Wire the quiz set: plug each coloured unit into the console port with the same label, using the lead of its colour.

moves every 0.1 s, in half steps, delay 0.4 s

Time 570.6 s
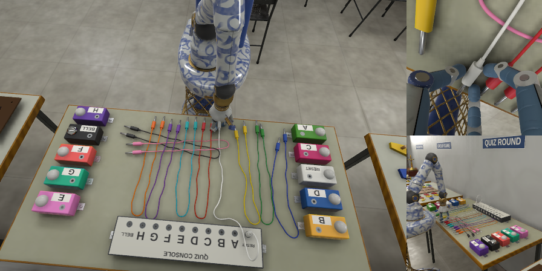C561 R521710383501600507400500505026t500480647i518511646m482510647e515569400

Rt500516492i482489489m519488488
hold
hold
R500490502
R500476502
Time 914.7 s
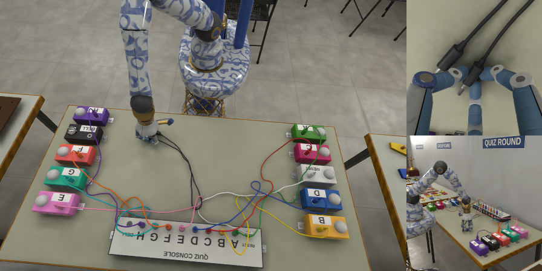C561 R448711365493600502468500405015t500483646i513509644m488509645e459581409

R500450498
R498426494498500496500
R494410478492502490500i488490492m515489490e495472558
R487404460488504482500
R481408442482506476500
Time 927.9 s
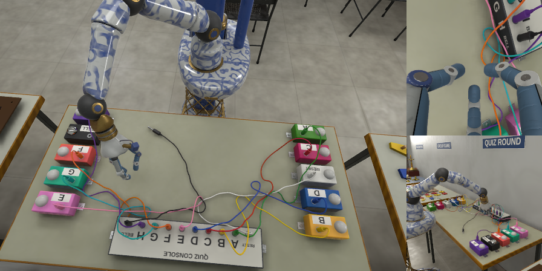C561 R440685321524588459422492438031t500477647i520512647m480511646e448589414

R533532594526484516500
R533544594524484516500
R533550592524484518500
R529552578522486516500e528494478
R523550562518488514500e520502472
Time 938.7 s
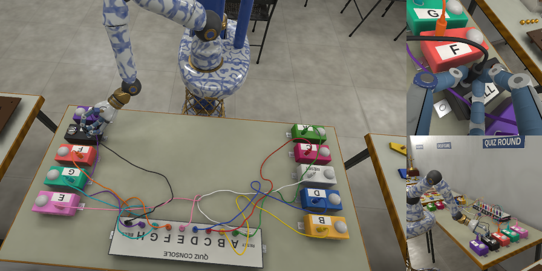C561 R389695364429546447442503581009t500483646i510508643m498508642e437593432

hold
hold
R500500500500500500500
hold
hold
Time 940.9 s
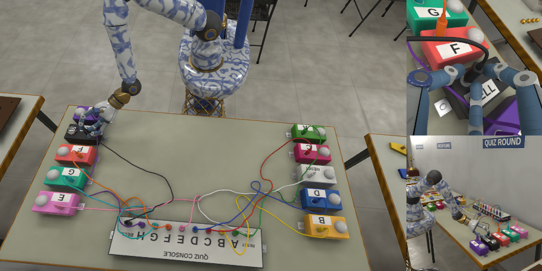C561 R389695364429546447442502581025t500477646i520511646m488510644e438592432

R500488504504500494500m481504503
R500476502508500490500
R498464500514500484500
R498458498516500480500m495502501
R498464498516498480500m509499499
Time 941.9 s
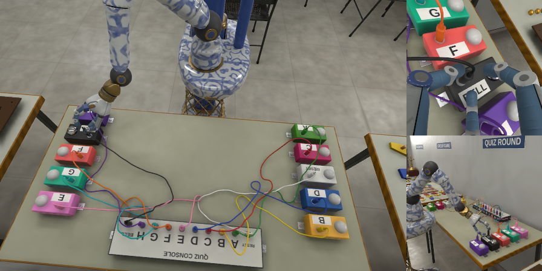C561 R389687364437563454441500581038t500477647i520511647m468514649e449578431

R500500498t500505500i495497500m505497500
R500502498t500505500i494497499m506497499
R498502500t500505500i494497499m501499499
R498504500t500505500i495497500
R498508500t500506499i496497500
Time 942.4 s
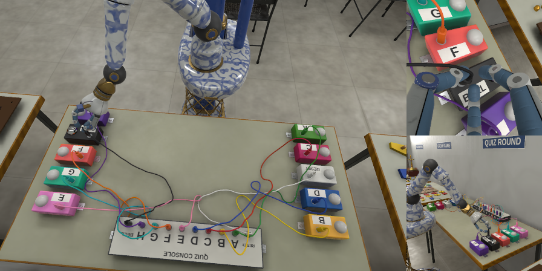C561 R389686363440567456441500581018t500485647i513507647m481510647e452576430

R500514500t500507499i495497499m500499500
R500526500t500503499i497498499
R500536500t500509495i489493493m509494496
R498544500500500498500t500515491i481489487m517488491
R498542498t500520488i475486482m522485486
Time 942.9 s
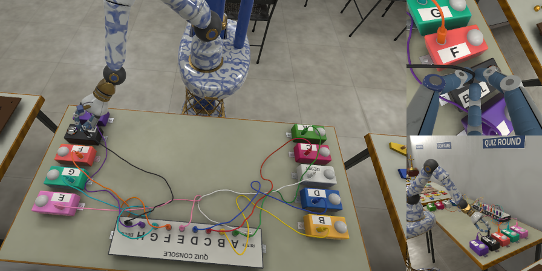C561 R388686363440567456441500581009t500490648i507504648m484510647e452577429

R498534500
R498532500m511488491
hold
R500530500
hold
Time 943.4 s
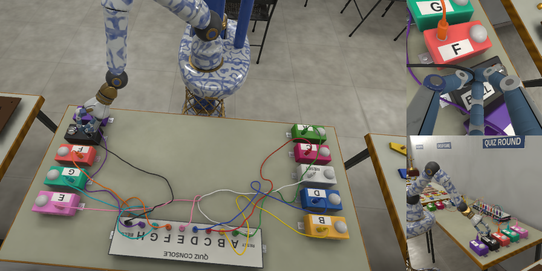C561 R388691363439566456441500581002t500491647i507504647m494509643e448581428

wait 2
R498526500t500516491i479488486m507492494
R498522502t500501497i495497495m495499500
R498514502t500482500i515509500m480508504
R498506502t500473500i524514500m474512505
R500498502t500472501i526516501m471513506
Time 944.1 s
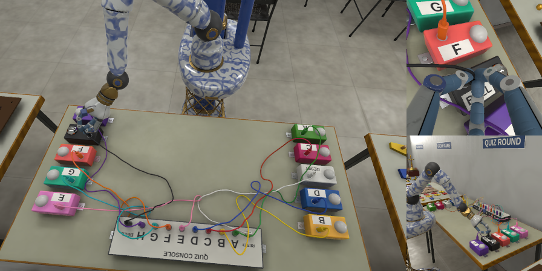C561 R388691363439565455441500581001t500491647i507504647m497508642e447581428

R500492502t500486500i516509500m482506502
R502496504t500496500i506504500m493501500
R506500506m499499500
R520498514t500501500i499500500m501499500
R532492522
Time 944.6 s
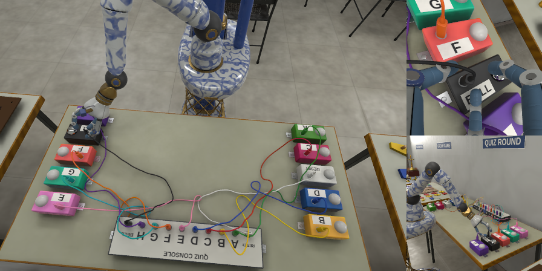C561 R388691363440567456441500581053t500464646i529517646m472519647e448581429

R546482533
R553472539
R549458541
R538448537
R524438530
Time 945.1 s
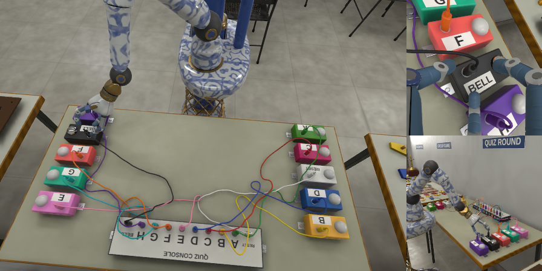C561 R393690367440567456441500581057t500464646i532518646m469518647e450578431

R516434524
R508432522
R502432522
R502438520
R502446516
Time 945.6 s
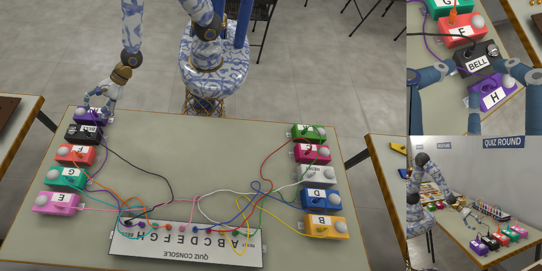C561 R403677376440567456441500581057t500464646i531518646m469518647e463566438

R500462510
R500476506
hold
hold
R500500500
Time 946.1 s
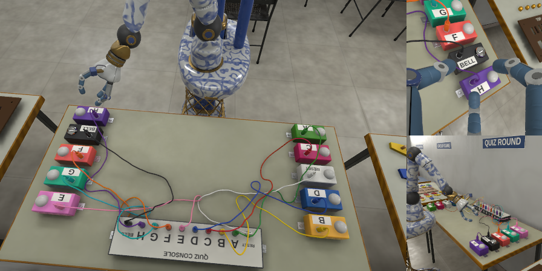C561 R404661381440567456441500581057t500464646i531518646m469518647e480557444

hold
hold
hold
hold
hold
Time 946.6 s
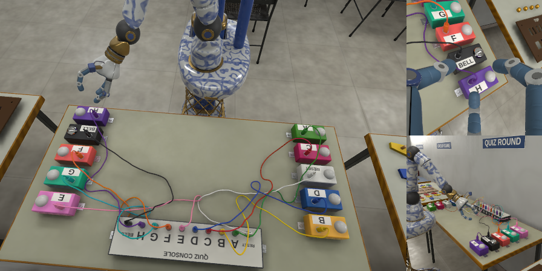C561 R404659382440567456441500581057t500464646i531518646m469518647e483556445

hold
hold
hold
hold
hold
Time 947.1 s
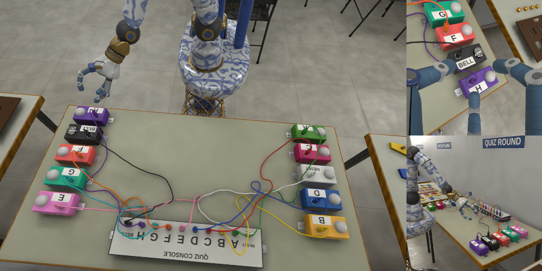C561 R404659382440567456441500581057t500464646i531518646m469518647e483556445

done
